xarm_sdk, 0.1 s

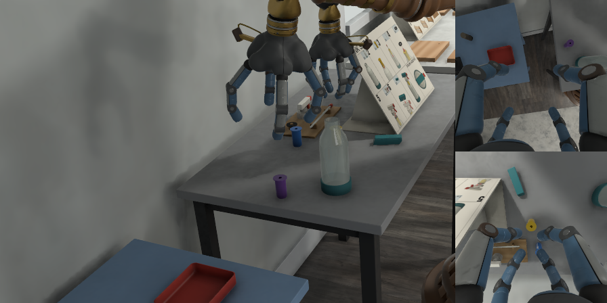R 508 -188 176, -1 -1 -100, 98 20 -1, 50, tips 0 -39 177, 31 0 177, 0 31 177, -31 0 177. L 735 339 335, 17 -12 -98, -1 -99 12, 128, tips 0 74 179, 74 0 179, 0 -74 179, -73 0 179. Base. Camera 832 1551 809, 1 -91 -41, -99 5 -13
right.set_servo_cartesian([508.0, -187.5, 176.3, -179.6, 0.4, 101.3])
right.set_gripper_position(219)
right.move_thumb(0.0, -38.9, 177.4)
right.move_index(30.9, -0.1, 176.7)
right.move_middle(0.0, 30.9, 176.7)
right.move_ring(-30.9, -0.1, 176.7)
left.set_servo_cartesian([734.6, 339.0, 335.0, 173.1, -9.8, 0.6])
left.set_gripper_position(556)
left.move_thumb(0.0, 73.9, 179.0)
left.move_index(73.5, 0.0, 178.9)
left.move_middle(0.0, -73.5, 178.9)
left.move_ring(-73.5, 0.0, 178.9)
base.move(0.0, 0.0, 0.0)

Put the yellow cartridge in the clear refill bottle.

right.set_servo_cartesian([508.3, -185.9, 166.7, -180.1, 0.4, 101.2])
right.set_gripper_position(228)
right.move_thumb(0.0, -36.6, 178.9)
right.move_index(34.9, -0.1, 178.6)
right.move_middle(0.0, 34.9, 178.6)
right.move_ring(-34.9, -0.1, 178.6)
left.set_servo_cartesian([734.4, 338.9, 335.1, 173.1, -9.8, 0.6])
left.set_gripper_position(557)
left.move_thumb(0.0, 73.3, 178.7)
left.move_index(74.2, 0.0, 178.9)
left.move_middle(0.0, -74.2, 178.9)
left.move_ring(-74.2, 0.0, 178.9)
base.move(0.1, 0.0, 0.0)
